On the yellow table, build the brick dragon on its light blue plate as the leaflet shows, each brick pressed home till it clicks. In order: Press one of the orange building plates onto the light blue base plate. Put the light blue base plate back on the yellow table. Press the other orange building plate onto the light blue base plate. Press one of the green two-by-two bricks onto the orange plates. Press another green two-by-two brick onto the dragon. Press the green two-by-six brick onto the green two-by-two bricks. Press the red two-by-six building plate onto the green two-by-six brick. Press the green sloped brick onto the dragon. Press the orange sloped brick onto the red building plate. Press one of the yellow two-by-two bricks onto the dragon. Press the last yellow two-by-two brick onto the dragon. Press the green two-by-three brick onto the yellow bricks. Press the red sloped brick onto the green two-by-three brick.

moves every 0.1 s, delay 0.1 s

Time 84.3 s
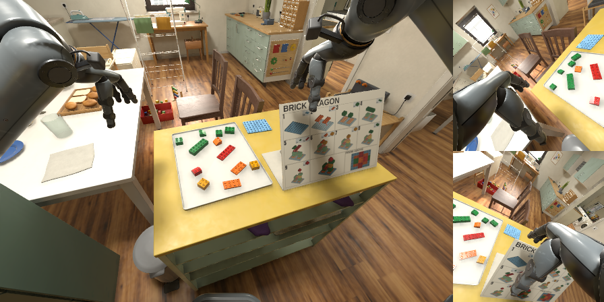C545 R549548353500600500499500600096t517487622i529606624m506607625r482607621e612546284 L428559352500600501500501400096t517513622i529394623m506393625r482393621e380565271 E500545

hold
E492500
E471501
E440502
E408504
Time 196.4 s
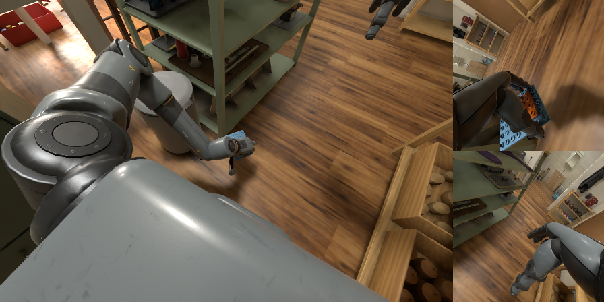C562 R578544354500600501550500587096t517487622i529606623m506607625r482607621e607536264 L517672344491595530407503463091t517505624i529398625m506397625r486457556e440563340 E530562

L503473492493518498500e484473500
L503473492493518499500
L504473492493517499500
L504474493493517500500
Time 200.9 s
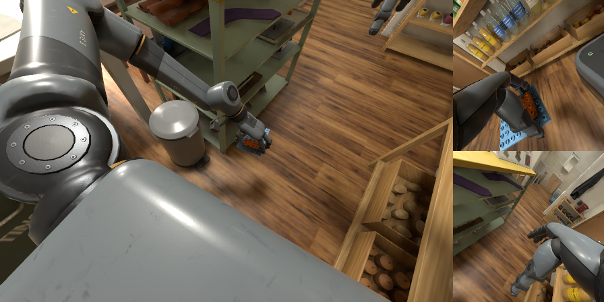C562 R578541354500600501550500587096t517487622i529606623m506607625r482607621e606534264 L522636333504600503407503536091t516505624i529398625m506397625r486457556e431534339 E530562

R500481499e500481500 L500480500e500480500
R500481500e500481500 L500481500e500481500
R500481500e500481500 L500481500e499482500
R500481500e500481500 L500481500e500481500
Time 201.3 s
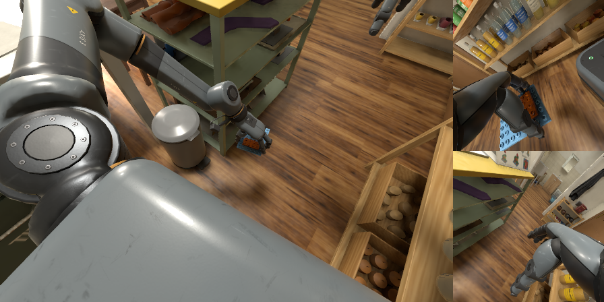C562 R578542354500600501550500587096t517487622i529606623m506607625r482607621e607535264 L522636333504600503407503536091t516505624i529398625m506397625r486457556e431535339 E530562

R500480500e500481500 L500480500e500480500
R500480499e500481500 L500480499e500480500
R500480500e500480500 L500481500e500480500
R500481500e500481500 L500481500e500481500
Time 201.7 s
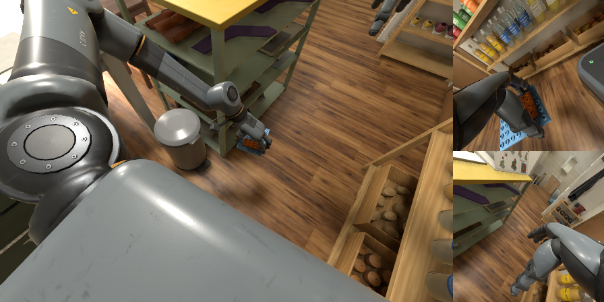C562 R578542354500600501550500587096t517487622i529606623m506607625r482607621e607535264 L522637333504600503407503536091t516505624i529398625m506397625r486457556e431535339 E530562

R500481500e500481500 L500481500e500481500
R499482499e500482500 L500482500e500482500
R500482500e500482500 L500482500e500482500
R500482500e500482500 L500482500e500482500
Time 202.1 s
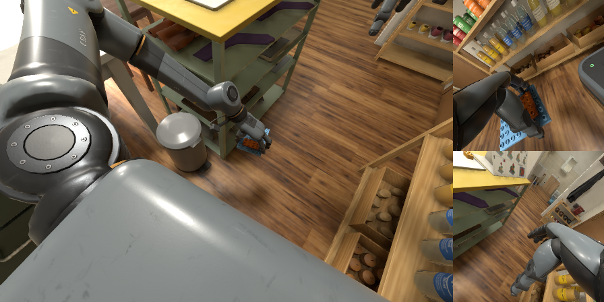C562 R577542354500600501550500587096t517487622i529606623m506607625r482607621e607535264 L522637333504600503407503536091t516505624i529398625m506397625r486457556e431535339 E530562

R500481500e500482500 L500481500e499481500
R500481500e500481500 L500481499e499481500
R500481500e500481500 L500480500e500480500
R500481499e500481500 L500481500e500481500
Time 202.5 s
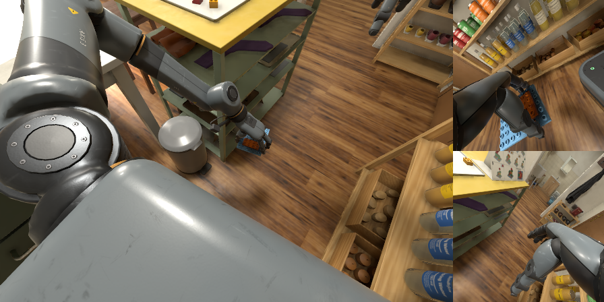C562 R578542354500600501550500587096t517487622i529606623m506607625r482607621e607535264 L522637333504600503407503536091t516505624i529398625m506397625r486457556e431535339 E530562

R500482499e500482500 L500482500e500482500
R500482500e500482500 L500482500e499482500
R500482500e500482500 L500482500e500482500
R500482500e500482500 L500482500e500482500
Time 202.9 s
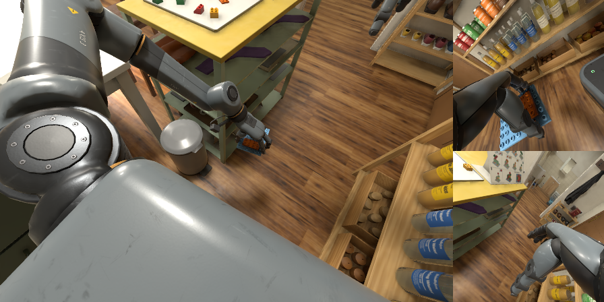C562 R578542354500600501550500587096t517487622i529606623m506607625r482607621e607535264 L522636333504600503407503536091t516505624i529398625m506397625r486457556e431535339 E530562

R500483500e500483500 L500482499e500482500
R500482500e500482500 L500482500e500482500
R500483500e500483500 L500483500e500483500
R500486500e501485500 L500486500e500486501
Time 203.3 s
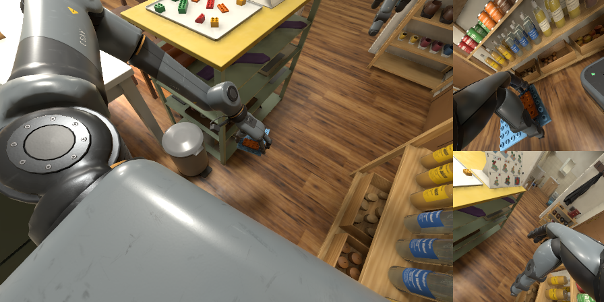C562 R578542354500600501550500587096t517487622i529606623m506607625r482607621e607535264 L522637333504600503407503536091t516505624i529398625m506397625r486457556e431535339 E530562

R500490499e501487499 L500489500e501488501
R500493499e501491499 L500493500e500492501
R500496500 L500496499e500496500
L500498500i500510502m499508500e500498500
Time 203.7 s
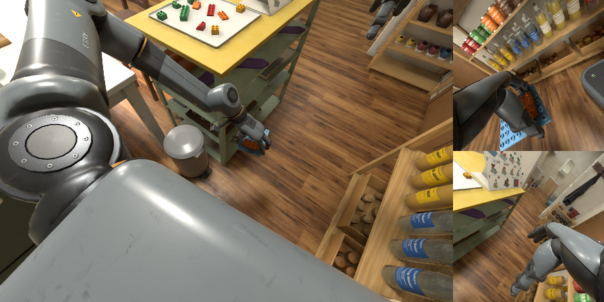C562 R578544354500600501550500587096t517487622i529606623m506607625r482607621e607536263 L522638333504600503407503536091t516505624i529398625m506397625r486457556e431536339 E530562

hold
L500499500
hold
hold
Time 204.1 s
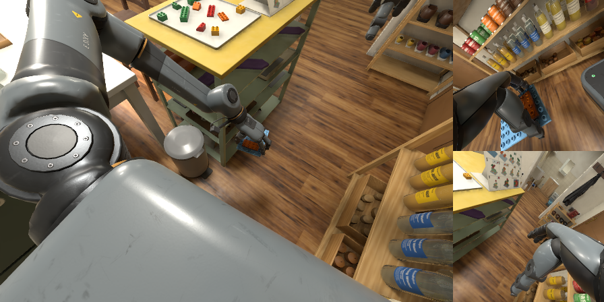C562 R578544354500600501550500587096t517487622i529606623m506607625r482607621e607536264 L522639333504600503407503536091t516505624i529398625m506397625r486457556e431536339 E530562

R500498500 L500498500
R500494500e500495500 L500494500e500495500
R500489499e500489500 L500489500e500490500
R500485499e500484499 L500485500e500485500
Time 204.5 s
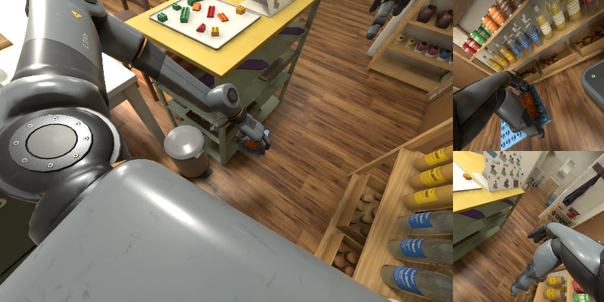C562 R578544354500600501550500587096t517487622i529606623m506607625r482607621e607537264 L522638333504600503407503536091t516505624i529398624m506397625r486457556e431537339 E530562

R500481499e499482500 L500481499e499482500
R500476500e499479501 L500476500e499477499
R500476500e499479501 L500476500e499477499
R500481500e500482500 L500481500e500481500
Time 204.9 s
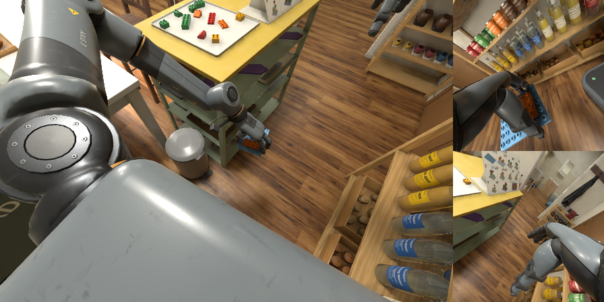C562 R578542354500600501550500587096t517487622i529606623m506607625r482607621e607536264 L522637333504600503407503536091t516505624i529398624m506397625r486457556e431536339 E530562

R500482500e500482500 L500482500e500482500
R500483500e500482500 L500482500e500482500
R500483500e500483500 L500483500e500482500
R500482499e500483500 L500482500e500482500
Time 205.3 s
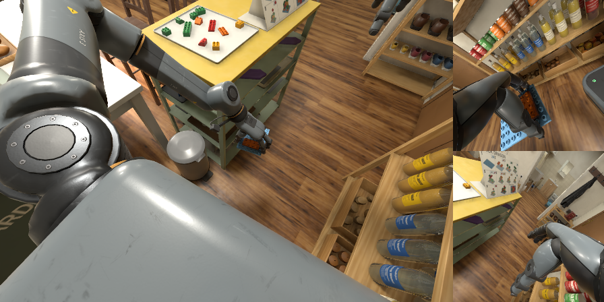C562 R578542354500600501550500587096t517487622i529606623m506607625r482607621e606535264 L522636333504600503407503536091t516505624i529398624m506397625r486457556e431536338 E530562

R500482499e500482500 L500482499e499482500
R500483500e500482500 L500483500e500483500
R500483500e500483500 L500483500e500483500
R500483500e500484500 L500483500i500510503m499508501e500483500
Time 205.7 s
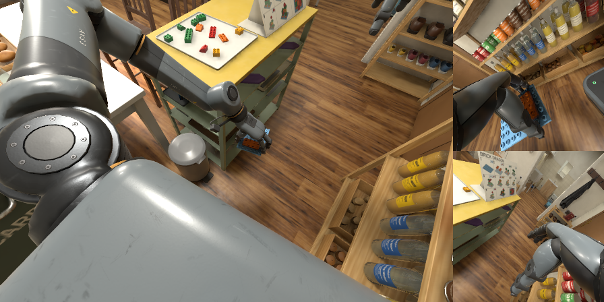C562 R578541354500600501550500587096t517487622i529606623m506607625r482607621e607535264 L522636333504600503407503536091t516505624i529398624m506397625r486457556e431535339 E530562

R500483500e500483500 L500482500i500510503m499508501e499483500
R500482500e500482500 L500482500i500511503m499508501e500482500
R500483499e500483500 L500483500i500511503m499508501e500482500
R500484499e500485500 L500485499i500510502m499508500e500484500
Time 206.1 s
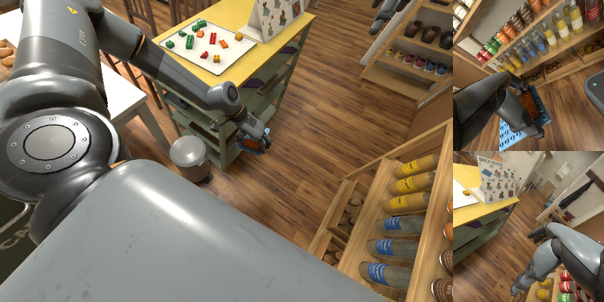C562 R578541354500600501550500587096t517487622i529606623m506607625r482607621e607535264 L522636333504600503407503536091t516505624i529398625m506397625r486457556e431535338 E530562

R500485500e500485500 L500485499i500510502m499508500e499485500
R500484500e500484500 L500483500i500510502m499508500e499484500
R500483500e500483500 L500483500i501508502m499507501e500483500
R499484500e500484500 L500484500i501508502m499507501e500484500
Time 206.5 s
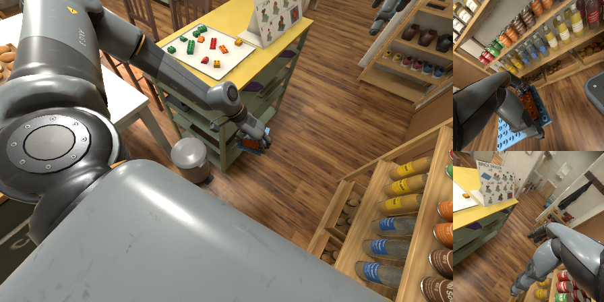C562 R578542354500600501550500587096t517487622i529606623m506607625r482607621e607535264 L522636333504600503407503536091t516506623i529399625m506398625r486457556e431536338 E530562

R500485500e500484500 L500485500i501508502m499507501e500484501
R500481500e500481500 L500480500i501508502e500480500
R500479499e500480500 L500480500t500492499i500502499m500503499e500480500
R500480499e500481500 L499481500t500495499i500501499m500503499e500481500
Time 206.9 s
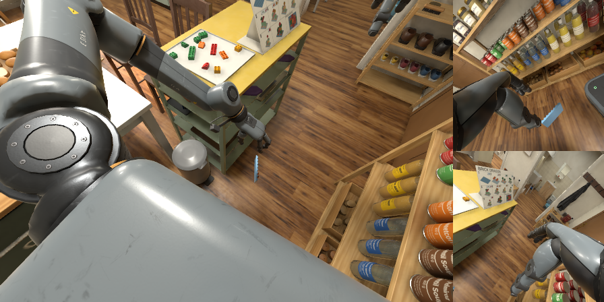C562 R577542354500600501550500587096t517487622i529606623m506607625r482607621e607536264 L522636333504600503407503536063t518487626i527410628m506405626r486457556e431536338 E530562

R500506500e502502499 L500505499t500496498i500501498m500504499e502504501
Re500514500 Lt500497499i500503497m500509499e500513500
hold
Lm500505500
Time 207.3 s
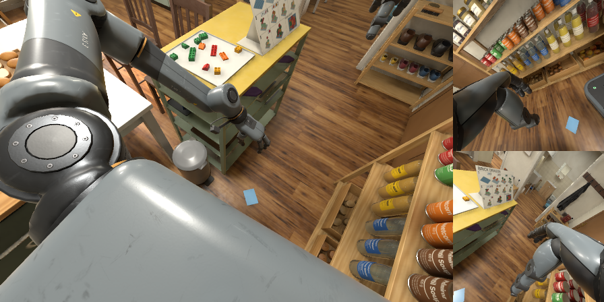C562 R578542354500600501550500587096t517487622i529606623m506607625r482607621e607535264 L522637333504600503407503536051t518481624i527415626m506412624r486457556e431535339 E530562

Lm500501500
Lt499510500i500501500m500502501r500502508
L500500500t499514499i500495499m500496500
Lt499518500i501490500m500491500
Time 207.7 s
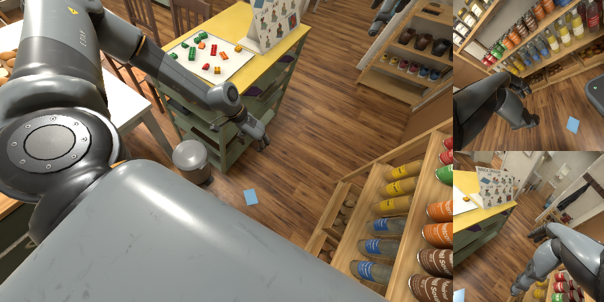C562 R578542354500600501550499587096t517487622i529606623m506607625r482607621e607535264 L522636333504600503407503536053t517485624i527416625m506416625r487459560e431535339 E530562

Lr500501505
Lt500507500m500494500
hold
B507500499
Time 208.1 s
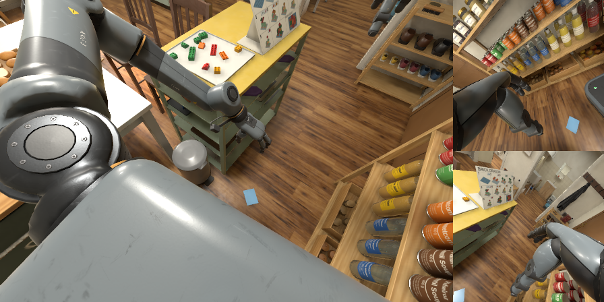C562 R578542354500600501550500587096t517487622i529606623m506607625r482607621e607535264 L522637333504600503407503536078t516500624i528406625m506406625r487460567e431535338 E530562

B520500497
B535500495
B544500493
B547500492
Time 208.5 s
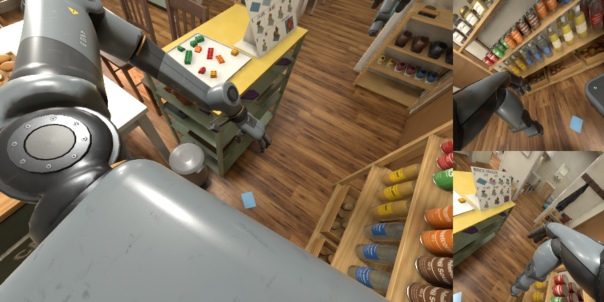C562 R578541354500600501550499587096t517487622i529606623m506607625r482607621e606535263 L522636334504600503407503536078t517500624i528406625m506406625r487460567e430535338 E530562

B542500492
B530500494
B514500497
hold
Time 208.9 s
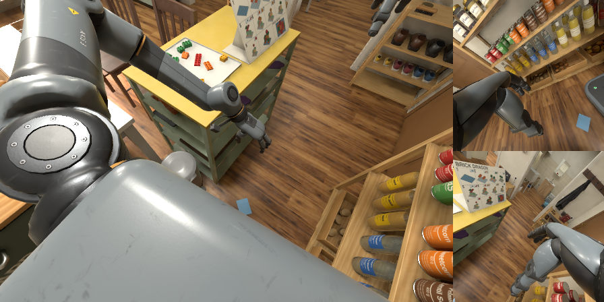C562 R577543354499600500550500587096t517487622i529606623m506607625r482607621e605535261 L521637332504600502407503536078t517500624i528406625m506406625r487460567e429535336 E530562

hold
hold
hold
hold
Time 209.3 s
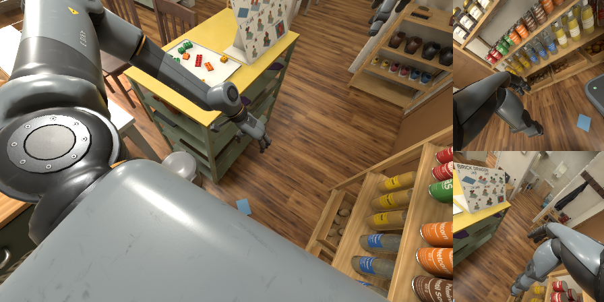C562 R578541354500600501550499587096t517487622i529606623m506607625r482607621e607535265 L522636334504600503407503536078t517500624i528406625m506406625r487460567e432535340 E530562

hold
hold
hold
hold
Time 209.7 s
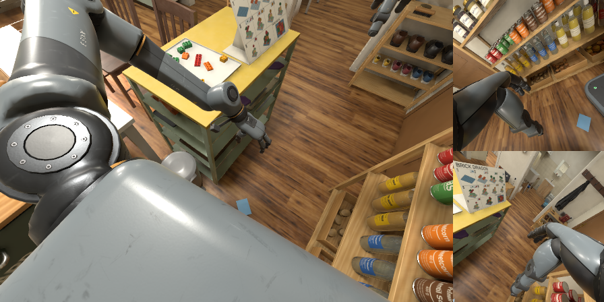C562 R578542354500600501550500587096t517487622i529606623m506607625r482607621e606535264 L522637333504600503407503536078t517500624i528406625m506406625r487460567e431535338 E530562

L501502498500507500500t500503500i500497500m500497500
L503505497500513500500t500509500i501491500m500491500
L504506496501517500500t500512498i501491499m500488500
L504506494501520500500
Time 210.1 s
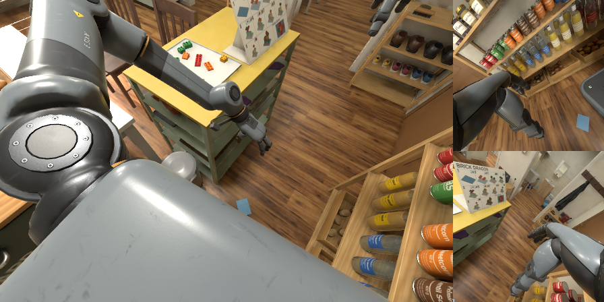C562 R578542354500600501550500587096t517487622i529606623m506607625r482607621e606535264 L522638332504600502412503548091t516507624i528400625m506400625r487460567e432536339 E530562

L503506492501523500500i500496499m500495500
L504507492501524500500
L505508493501526499500
L505509492500528499500
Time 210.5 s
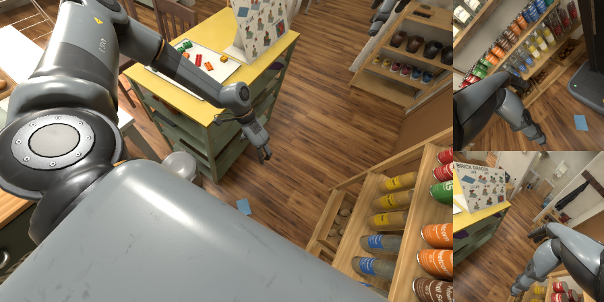C562 R578542354500600501550500587096t517487622i529606623m506607625r482607621e607535264 L524641329506600502434502575096t516513622i529394624m506393625r487460567e439540342 E530562

L505509492501528500500
L505509491501529500500
L505508491501530499500
L505509491501531499500
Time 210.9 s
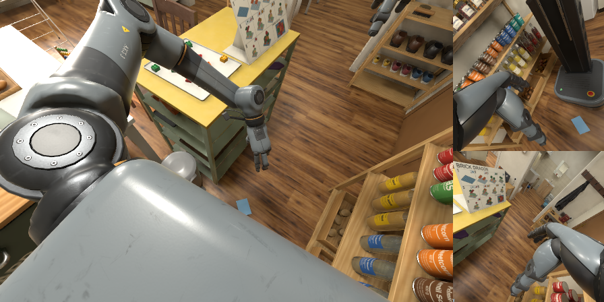C562 R578542354500600501550500587096t517487622i529606623m506607625r482607621e607535264 L526645325508600500472502596096t516513622i529394624m506393625r487460567e450545344 E530562

L506510491501531499500
L506510491500532499500
L506509491500532499500
L505509491501531499500e535505495
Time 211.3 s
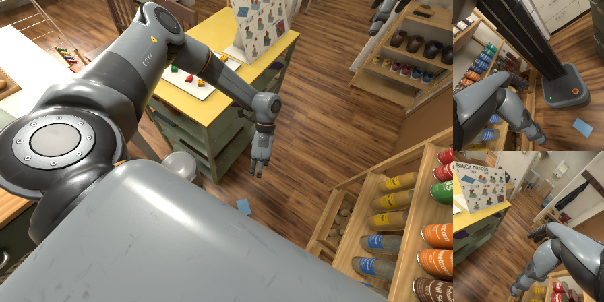C562 R578542354500600501550500587096t517487622i529606623m506607625r482607621e606535264 L529649321509599497519502598096t516513622i529394624m506393625r487460567e463549344 E530562

L505509491501531499500e534503493
L505509491500530499500e532504491
L506509492500529499500
L505509492500528499500
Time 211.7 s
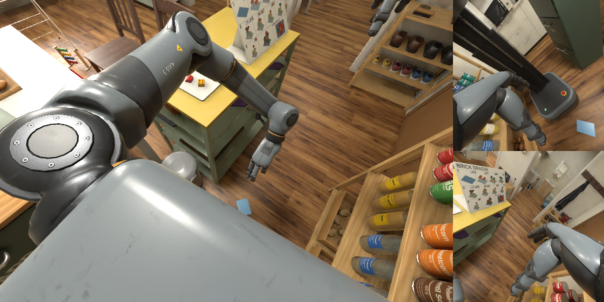C562 R577543354500600501550500587096t517487622i529606623m506607625r482607621e606535264 L531654317509599492561501579096t516513622i529394624m506393625r487460567e477552341 E530562

L505508493500526499500
L505507493500525499500
L504507493500523500500
L504506494500521500500
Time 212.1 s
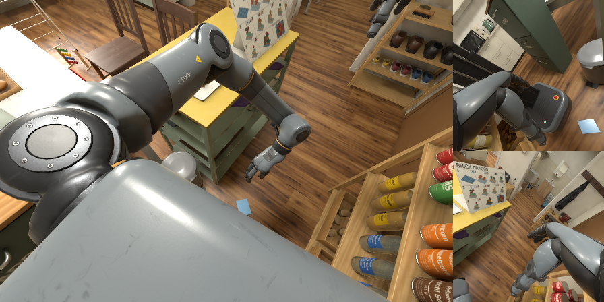C562 R578543354500600501550500587096t517487622i529606623m506607625r482607621e607535264 L533657314507599489587500550096t516513622i529394624m506393625r487460567e488554336 E530562

L504505495500518499500
L503504495500515500500
L501503497500509500500
hold
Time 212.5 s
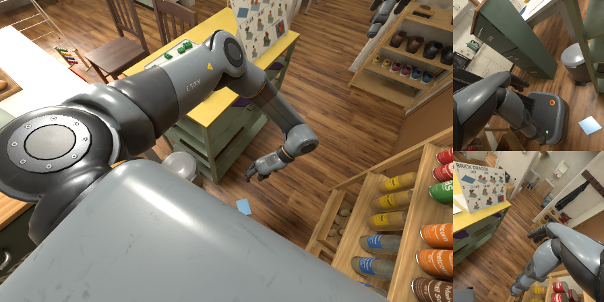C562 R578543354500600501550500587096t517487622i529606623m506607625r482607621e607535264 L535659312504599487596500526096t516513622i529394624m506393625r487460567e495555333 E530562

hold
L500499500
hold
hold
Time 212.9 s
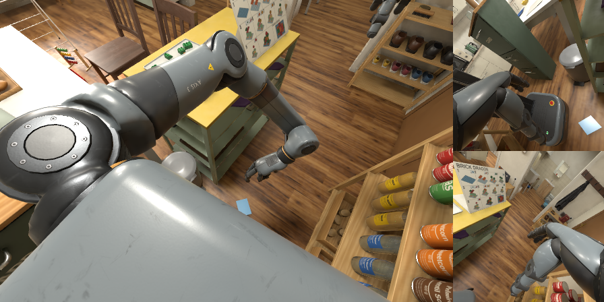C562 R578543354500600501550500587096t517487622i529606623m506607625r482607621e607535264 L535660312504599487597500525096t516513622i529394624m506393625r487460567e495555332 E530562

R500501500e499502500 L500501500e501500500
R500503500e499504500 L500503500e500503500
R500506500e500507500 L500506500e500506500
R500509500e500510500 L500509500e500509500
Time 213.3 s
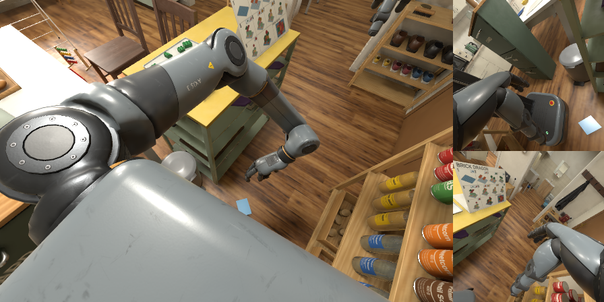C562 R578542354500600501550500587096t517487622i529606623m506607625r482607621e606535264 L535659312504599487597500526096t516513622i529394624m506393625r487460567e496554332 E530562

R500513500e500514500 L500513499e500513500
R500515500e500516500 L500516500e500516500
R500519500e500518500 L500519500e500519500
R500522500e500521500 L500522500e500522500
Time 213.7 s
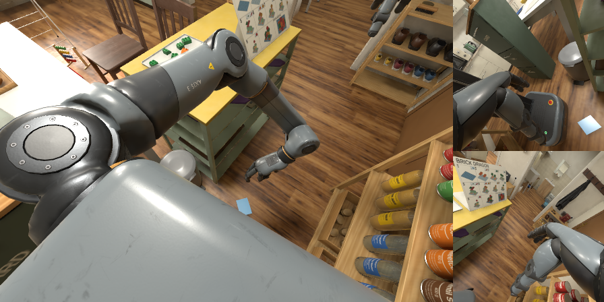C562 R578542354500600501550500587096t517487622i529606623m506607625r482607621e607534264 L535659312504599487597500526096t516513622i529394624m506393625r487460567e496554332 E530562

R500524500e500523500 L500524500e500524500
R500526500e501525499 L500526500e500525499
R500525499e501523499 L500525500e501524499
R500523499e500522500 L500523500e500522500
